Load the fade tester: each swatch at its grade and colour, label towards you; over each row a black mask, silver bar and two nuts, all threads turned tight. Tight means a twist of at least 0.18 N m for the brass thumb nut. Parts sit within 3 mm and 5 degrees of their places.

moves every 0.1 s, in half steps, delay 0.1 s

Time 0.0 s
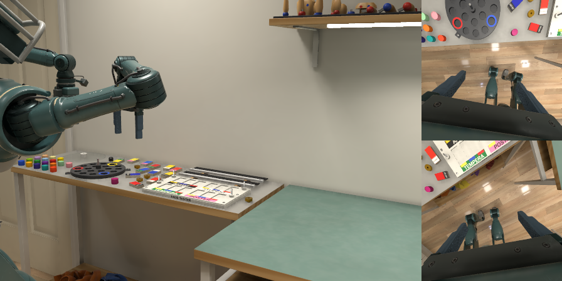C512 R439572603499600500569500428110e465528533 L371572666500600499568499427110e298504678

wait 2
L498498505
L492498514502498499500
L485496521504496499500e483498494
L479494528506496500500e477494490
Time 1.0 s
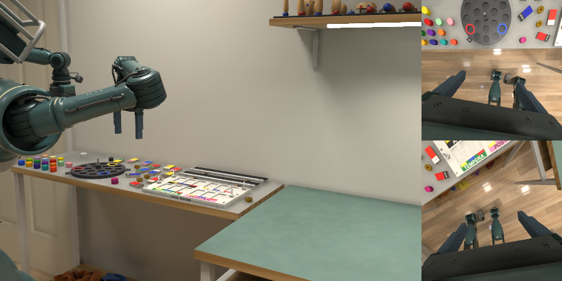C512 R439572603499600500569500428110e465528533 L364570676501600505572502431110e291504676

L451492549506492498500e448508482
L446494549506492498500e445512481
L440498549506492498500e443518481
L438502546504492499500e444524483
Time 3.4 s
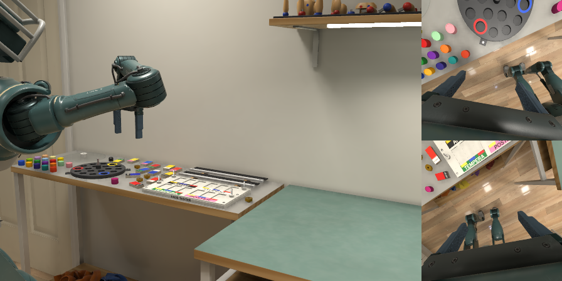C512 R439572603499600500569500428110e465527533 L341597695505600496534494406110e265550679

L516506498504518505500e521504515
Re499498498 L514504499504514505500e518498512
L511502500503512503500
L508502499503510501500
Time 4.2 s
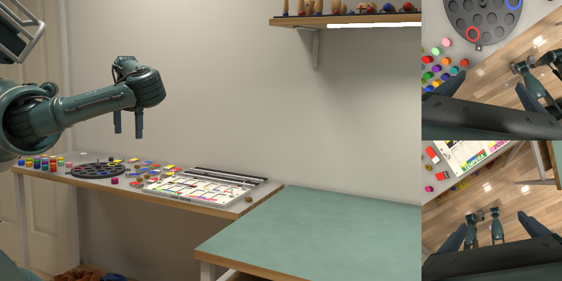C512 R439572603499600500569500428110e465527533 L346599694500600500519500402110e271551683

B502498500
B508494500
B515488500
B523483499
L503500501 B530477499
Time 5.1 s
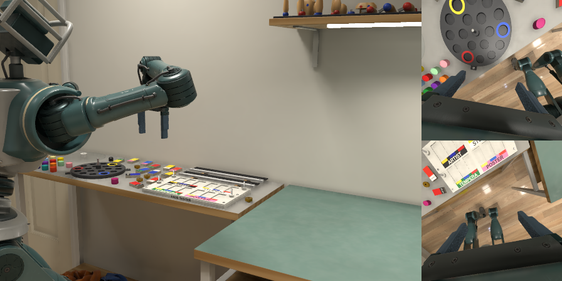C512 R461572605499600500569500427110e487527535 L369599697500600500518500402110e294551685

B548463499
B547464499
B545465499
B542468499
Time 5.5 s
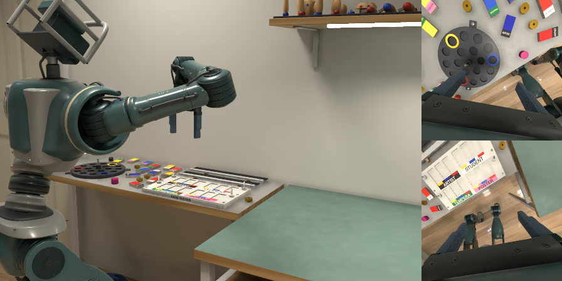C512 R487572607499600500568500427110e512527537 L395599699500600500518500402110e320551688

B538471499
B533475499
B526480499
B519485499
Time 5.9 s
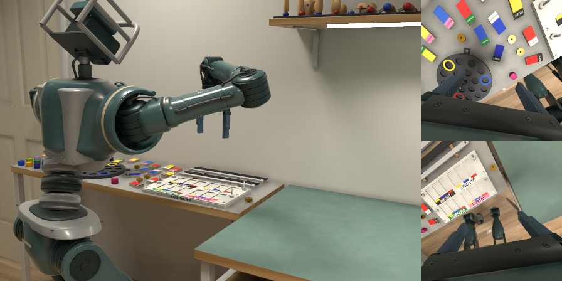C512 R508572609499600500568501427110e533527539 L416599701500600500518500402110e341551691

B512491500
hold
hold
hold
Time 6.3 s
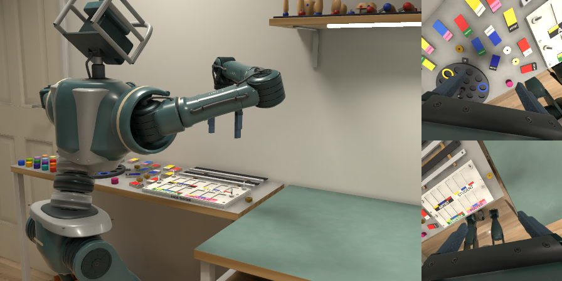C512 R515572610499600500568501427110e540527539 L423599702500600500518500402110e348551691

hold
hold
hold
R501502497500502500500 L501502504500498500460
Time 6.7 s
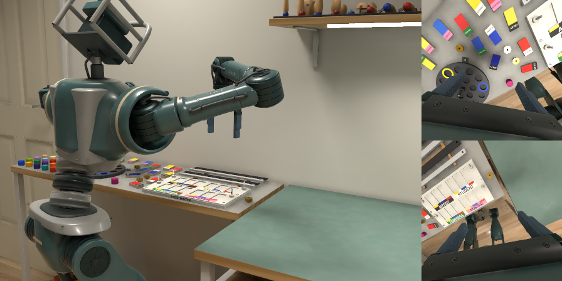C512 R515572610499600500568500427110e540527539 L423599702500600500518500402110e348551691

R512510482500516500500 L510510520500486500460
R529520463500534500500 L522520541500472500460
R546532441500554500500 L535530568500454500460
R558542424500570500500 L545540588500438500460
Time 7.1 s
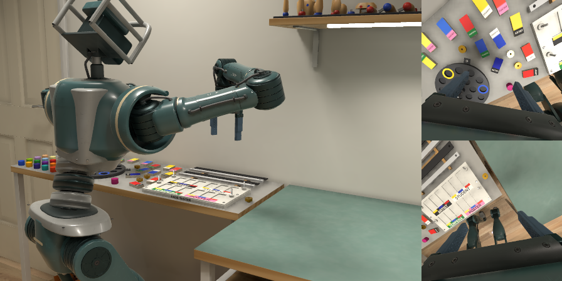C512 R517574606499600500559500419110e540529535 L425601707500600500528500404093e351552693

R566548412500582500500 L552548600500430500460
R571550408500586500500 L553550604501428502466
R571550406500586500500 L547554593503436501500
R571550406499586498500 L538556575502448499500
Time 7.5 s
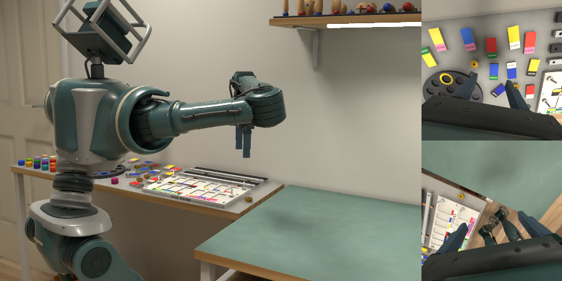C512 R531584588499600500505501400110e537538513 L436610727500600499569499428057e366557699

R563546413497578499500 L521550543502470499500
R555540427500568500500 L509540518502488499500e516504502
R540528448500550500500 L502522506e503498501
R525518465499532498500
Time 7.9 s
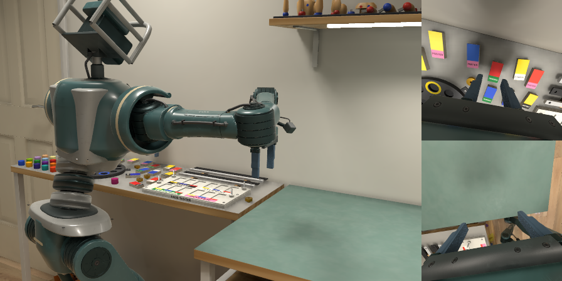C512 R545594570500600500449500414110e529546496 L441621737500600499585500448041e376561700

R511508485499514498500
hold
hold
hold
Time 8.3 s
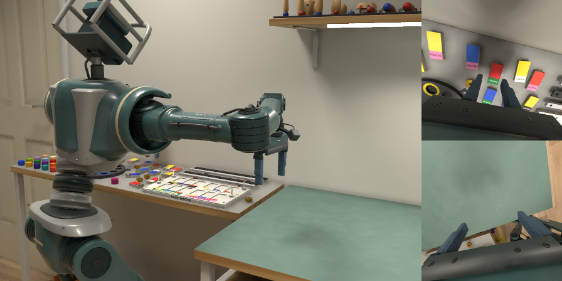C512 R548596565500600500437500422110e527547493 L441622737500600500585500448041e375560700

hold
L508512493500502500500
L515524490501506502500
L512532491
L504534499
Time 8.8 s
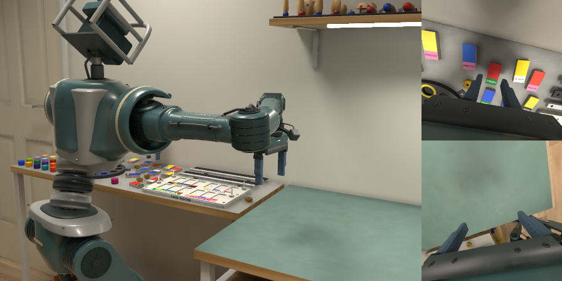C512 R548596565500600500437500422110e527547493 L443624736500600500584500446041e377562700

L500532500
L500528500
L500518500
L500510500500500500483
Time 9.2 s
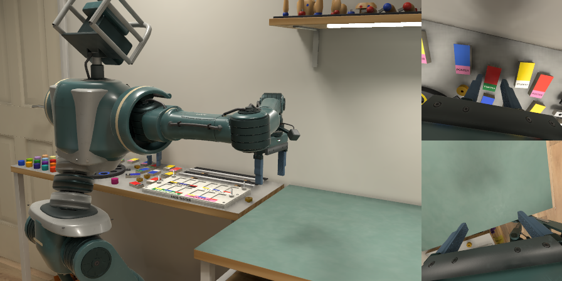C512 R548596565500600500437500422110e527547493 L443631736499600500584501445041e378564700

hold
hold
hold
L498496501
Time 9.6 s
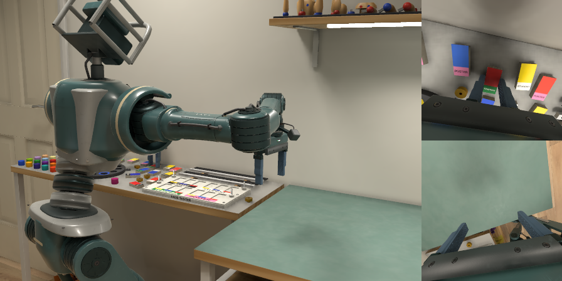C512 R548596565500600500437500422110e527547493 L443632736499600500584501445030e378565700

L500478500
L501456497500500500492
L506434487
L514422471
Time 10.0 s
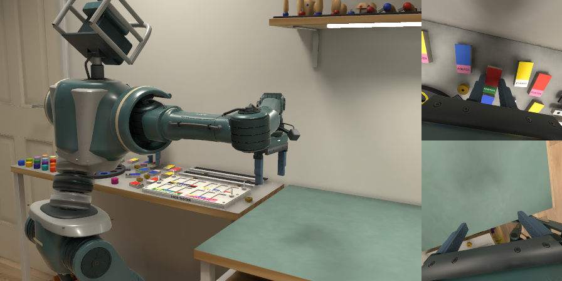C512 R548596565500600500437500422110e527547493 L443628735499600500584501445029e377563700

L526436440500498500500
L536458415
L544480399e511496502
L548494393e520498503
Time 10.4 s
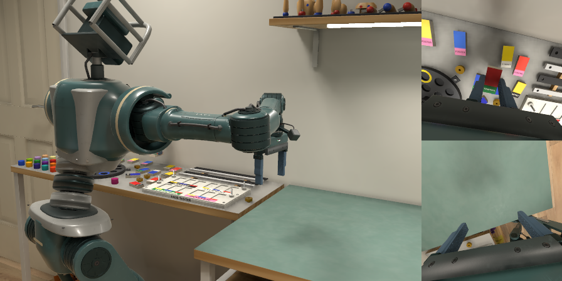C512 R548596565500600500437500422110e527547493 L448614724499600501584501446029e376560701

L548502391500498500500
L550502390
L548502391
L548502391497498499500
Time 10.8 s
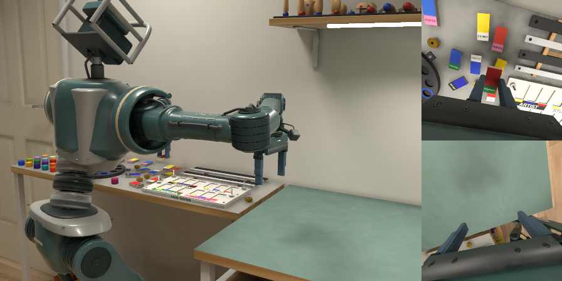C512 R548596565500600500437500422110e527547493 L458613700500600501585501447029e383561701

L550502390
L550500390500498500500e572510493
L548500391e579508488
L549500389e589512480
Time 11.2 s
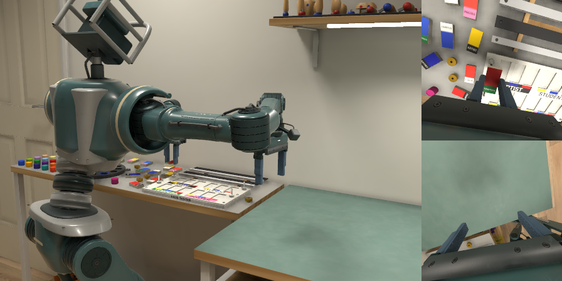C512 R548596565500600500437500422110e527547493 L468614677500600500585500448029e396564700

L548502391498498501500e589510476
L545506396
L537526419499498498500
L524546446
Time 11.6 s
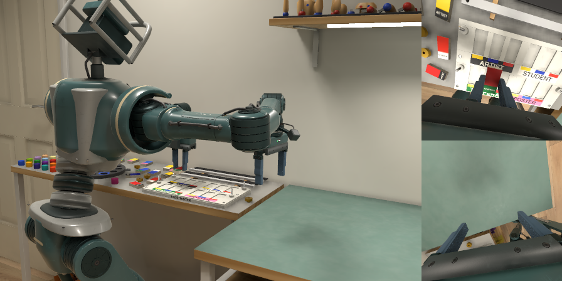C512 R548596565500600500437500422110e527547493 L478614653499600500586501449029e416566695

R500500500 L511548474
L503536492500500500500
L500520500
hold
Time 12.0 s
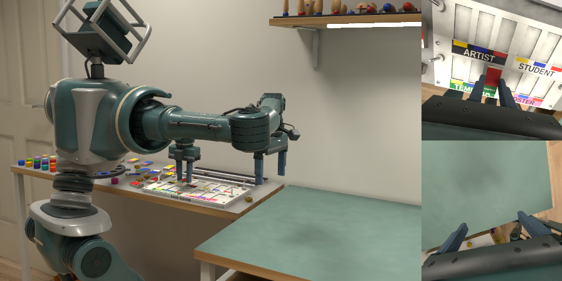C512 R548596565500600500437500422110e527547493 L481623646500600500586500449029e421571691

hold
hold
L502510493499502498500
L504522488499504498500
L502526489499504498500
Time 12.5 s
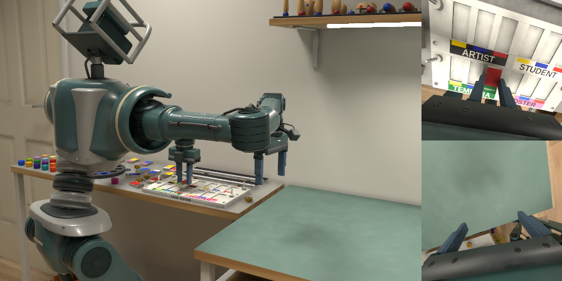C512 R548596565500600500437500422110e527547493 L481624645500600500586500449029e421572691

L500520496
L500512500
hold
hold
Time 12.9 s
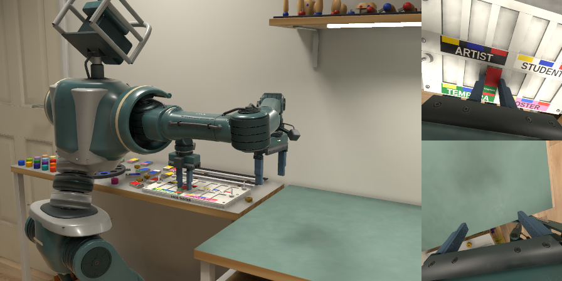C512 R548596565500600500437500422110e527547493 L481629644501600499585499448029e421574690

L500502500500500500510
L500502500500500500506
L500500500
hold
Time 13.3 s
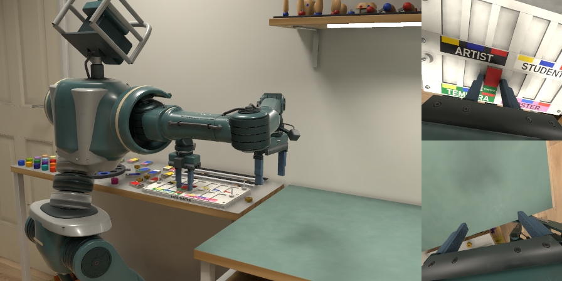C512 R548596565500600500437500422110e527547493 L481629644501600500585499448036e421574690

L500496500
L500480500
L499458503
L487440516
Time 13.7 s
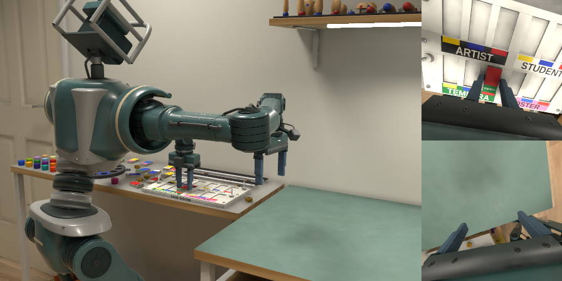C512 R548596565500600500437500422110e527547493 L481627644501600499585499448035e421574691

L470438533
L447456557
L431482576498498501505e407478536
L424498586e392482531
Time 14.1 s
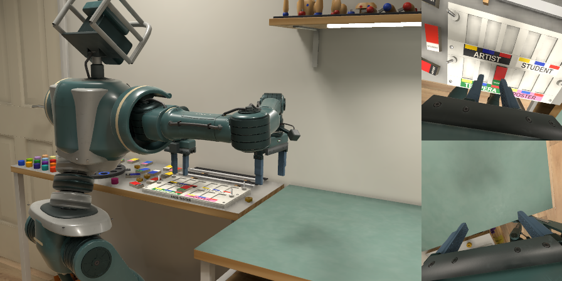C512 R548596565500600500437500422110e527547493 L475616651501600500585499448035e414568695

L424500586e389482524
L423500584
L424502581501498502500
L437516570
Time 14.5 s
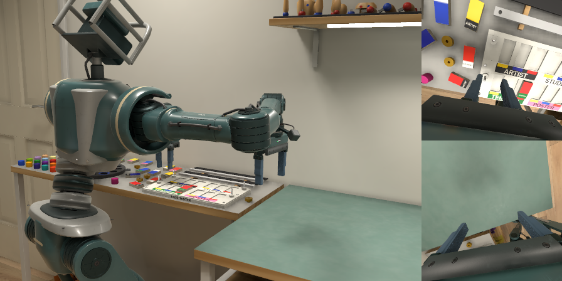C512 R548596565500600500437500422110e527547493 L459615669501600499586499448040e390564701

L454528552
L475532529
L489528511
L499518503
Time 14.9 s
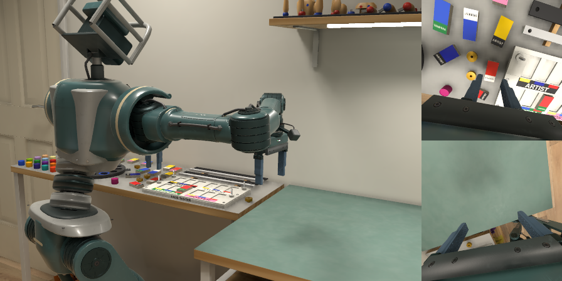C512 R548596565500600500437500422110e527547493 L449620681501600499586499449040e375564700

hold
hold
hold
L501518497
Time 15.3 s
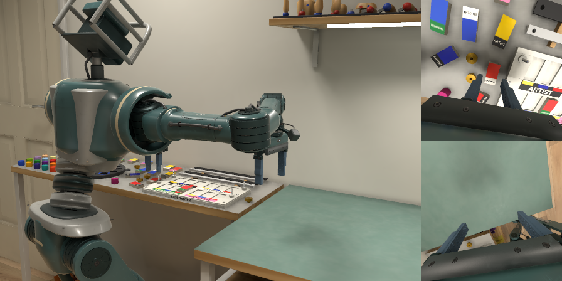C512 R548596565500600500437500422110e527547493 L449622681500600499586499449040e375564700

L502538495502500499500
L501544497
L500536500
L500524500
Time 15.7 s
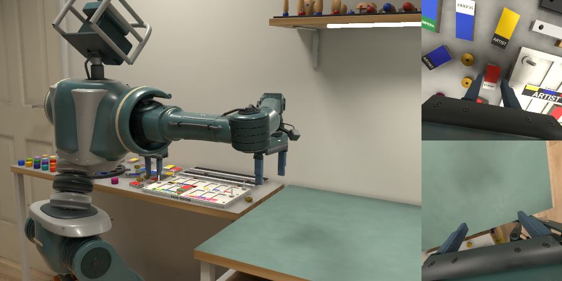C512 R548596565500600500437500422110e527547493 L449629680501600500586499449040e376567699

L500512500500500500483
hold
hold
hold
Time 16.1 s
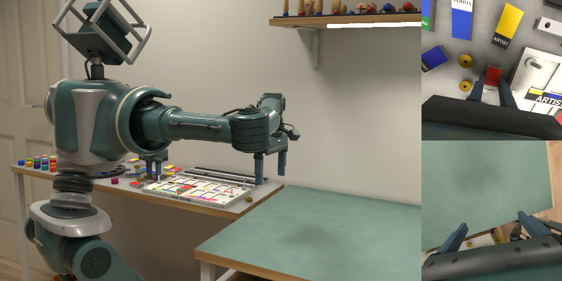C512 R548596565500600500437500422110e527547493 L449632680501600500586499449030e376568699

L502496499
L502476499
L506450498500500500492
L520428492e523472508
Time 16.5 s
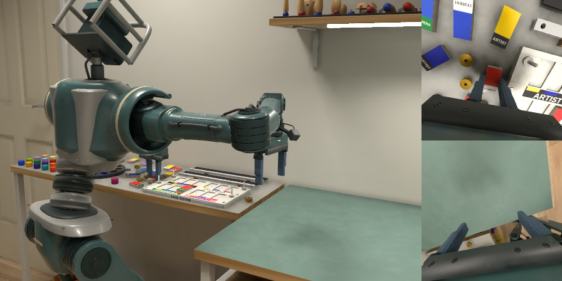C512 R548596565500600500437500422110e527547493 L449628680501600500586499449029e376568699

L543420479
L577442466
L603472455
L617490448500502500500
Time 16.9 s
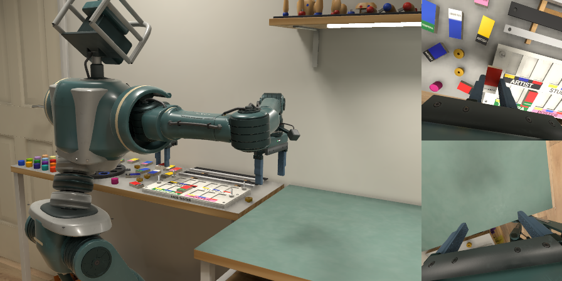C512 R548596565500600500437500422110e527547493 L461615675500600500586500449029e387563701

L619496447499502498500
L621500446e625500464
L621502448e618492456
L620502449
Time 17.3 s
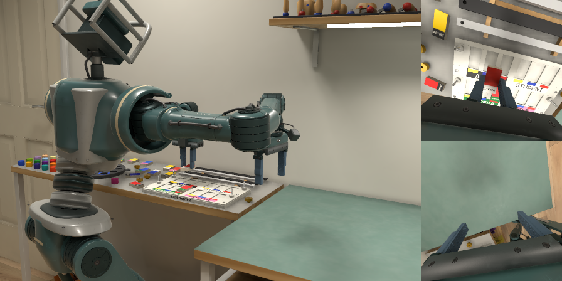C512 R548596565500600500437500422110e527547493 L487614663500600500586500448029e415565696

L619500447
L619502447
L616506450500502500500
L598524460
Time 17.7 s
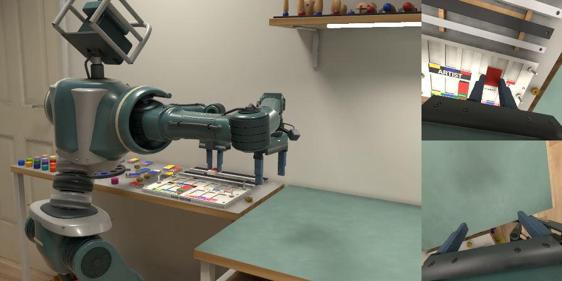C512 R548596565500600500437500422110e527547493 L512614652500600500586500448029e439564681

L571544472
L538550487
L514542497
L501526504
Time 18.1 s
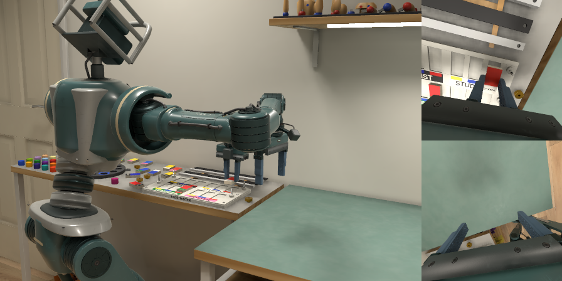C512 R548596565500600500437500422110e527547493 L525622646500600500585500448029e452565666

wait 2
L500500500
L500502500
L501512502
L501522504501498497500
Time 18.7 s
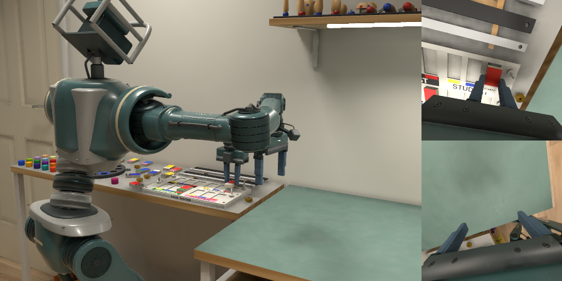C512 R548596565500600500437500422110e527547493 L525624646500600500585500448029e452566665

L501524502
L500518500
hold
L500502500
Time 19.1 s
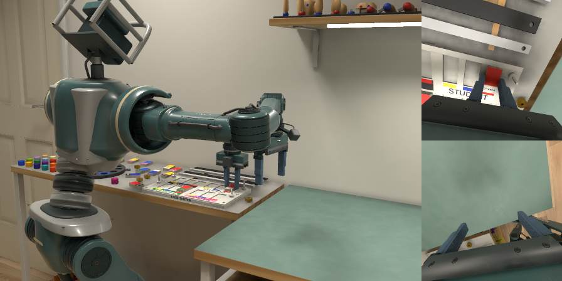C512 R548596565500600500437500422110e527547493 L525629647501600500586499449029e451569665

hold
hold
L500502500500500500510
L500502500500500500506
hold
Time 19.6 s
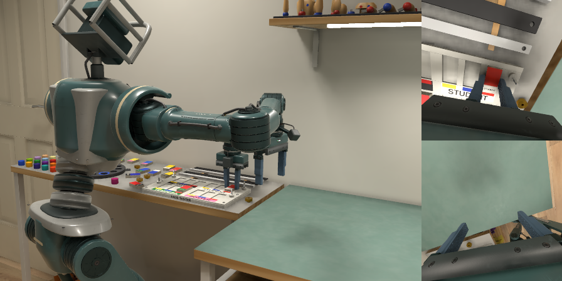C512 R548596565500600500437500422110e527547493 L525629647501600500586499449035e451569665

hold
L500488500
L500466500e501478508
L490444513e492470524
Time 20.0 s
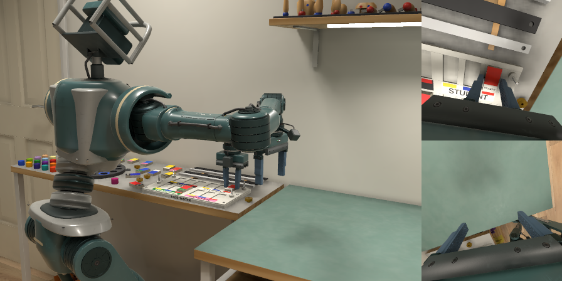C512 R548596565500600500437500422110e527547493 L525627646501600500586499448035e451569665

L470434533e474466549
L450444558498498501505e452476568
L430472579
L419494590500498500500
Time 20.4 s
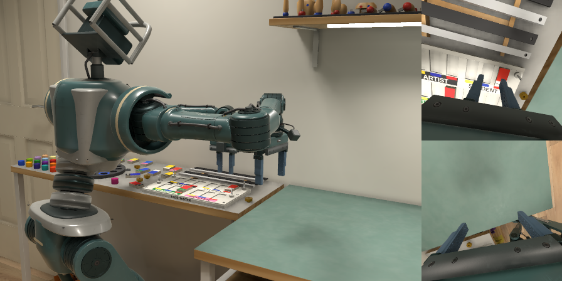C512 R548596565500600500437500422110e527547493 L517615656501600500586499449040e446562674

L414500594500498500500
L412502594501498502500
L414502594501498502500
L416500593500496500500e411494546
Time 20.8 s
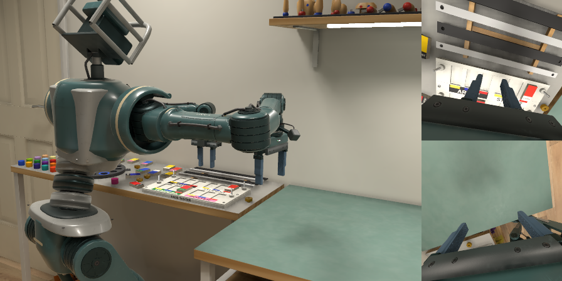C512 R548596565500600500437500422110e527547493 L499615676501600500587499450040e427564690

L416500593e408492538
L414500594499498503500e413492530
L414502594499498503500e414492523
L416500593
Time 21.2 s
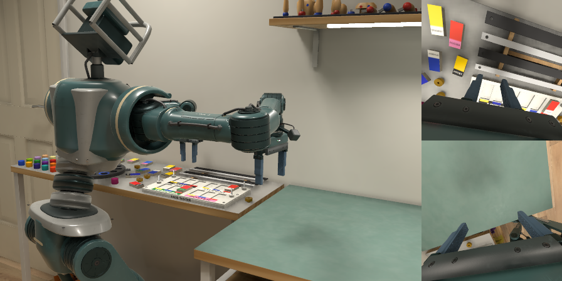C512 R548596565500600500437500422110e527547493 L481616696501600500588499452040e407563699

L414500594500496500500
L414500594
L416500593
L416500593501498502500
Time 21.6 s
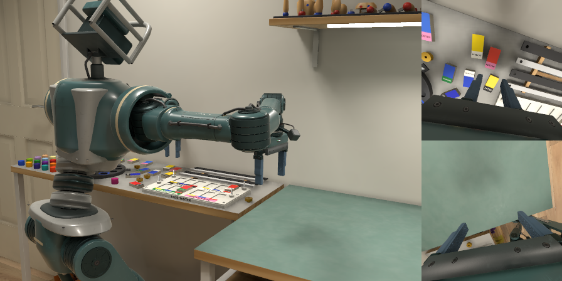C512 R548596565500600500437500422110e527547493 L463616716501600500589499454040e390561701

L414500594501496502500e448484499
L415500591
L414500594500498500500
L421506584500498500500
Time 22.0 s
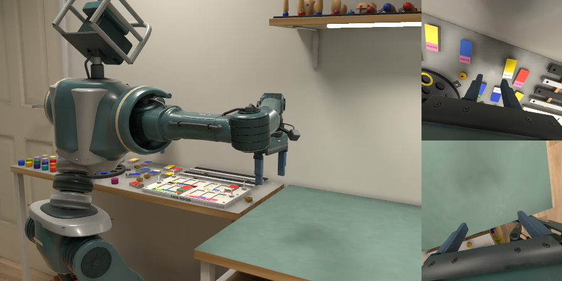C512 R548596565500600500437500422110e527547493 L445616737500600500589499455040e379559701

L433518571
L453528551502498499500
L479534523
L496526506
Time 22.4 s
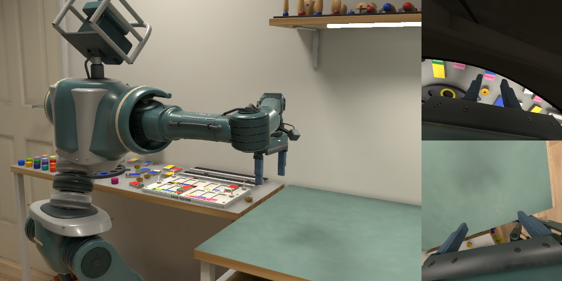C512 R548596565500600500437500422110e527547493 L433620750501600500590499457040e376560701

L502512499501500502500
L500502500
hold
hold
L503518501
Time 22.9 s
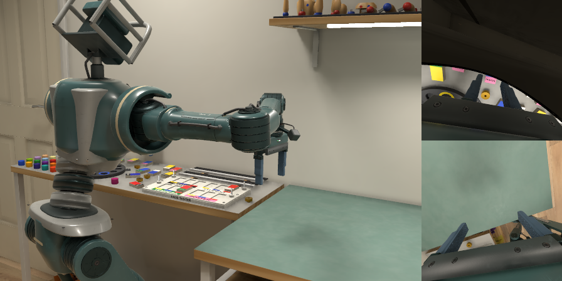C512 R548596565500600500437500422110e527547493 L433622751500600500590500457040e376561700

L503538503
L503544503500502500500
L503538501
L500524500
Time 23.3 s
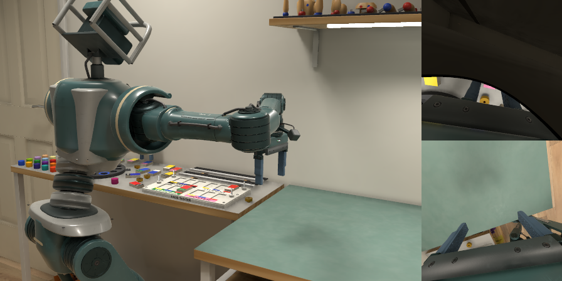C512 R548596565500600500437500422110e527547493 L433629751500600500590500456040e378563700

L500512500500500500483
L500504500
hold
hold
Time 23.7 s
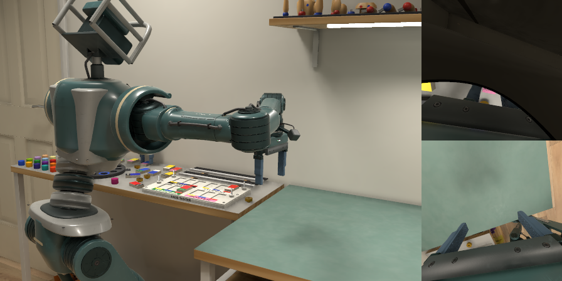C512 R548596565500600500437500422110e527547493 L433632751501600500590500456031e379565700

L500496500
L500476500
L503450497500500500491
L512428480e484468502
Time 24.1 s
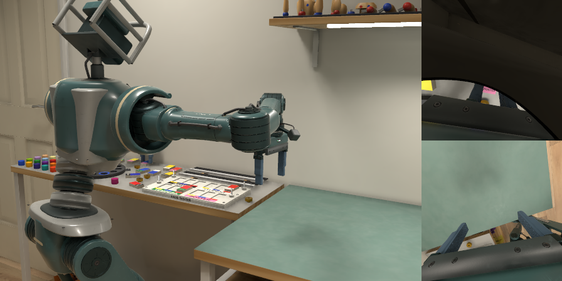C512 R548596565500600500437500422110e527547493 L433630751500600500590500456029e378564700

L523420459
L541440430500502500500
L558468406
L565490393498502501500
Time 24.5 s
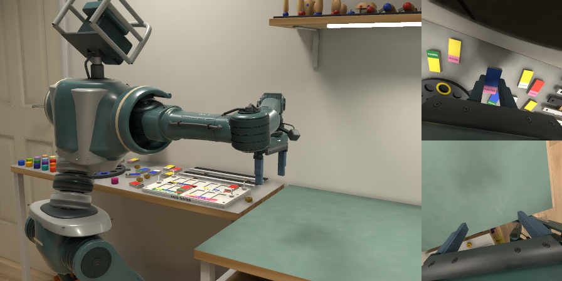C512 R548596565500600500437500422110e527547493 L438616742501600501590500455029e375559701

L567498390498502501500
L568502388e529504504
L568502388500502500500e538502504
L568502388500504500500
